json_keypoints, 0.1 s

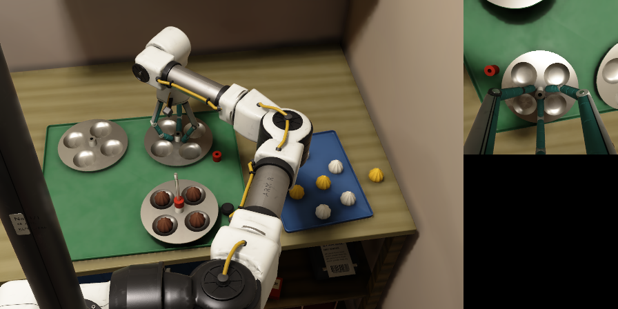R 704 -129 31, 0 0 -100, 64 77 0, 25, tips 0 -20 200, 16 9 199, -16 9 200. Base. Camera -328 -182 1164, 64 -6 -76, -8 -100 1
{"arm": {"points": [703.6, -129.4, 150.7, 689.6, -146.4, 30.6, 718.1, -111.9, 30.7], "thumb": [0.0, -20.4, 199.6], "index": [15.6, 9.0, 199.2], "middle": [-15.7, 8.8, 199.6]}, "base": [0.0, 0.0, 0.000]}

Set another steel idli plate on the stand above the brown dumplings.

{"arm": {"points": [703.6, -129.6, 150.7, 697.5, -137.1, 30.7, 710.3, -121.6, 30.7], "thumb": [0.0, -8.6, 195.8], "index": [1.1, 0.3, 194.0], "middle": [-0.8, 0.1, 194.0]}, "base": [0.1, -0.1, 0.000]}
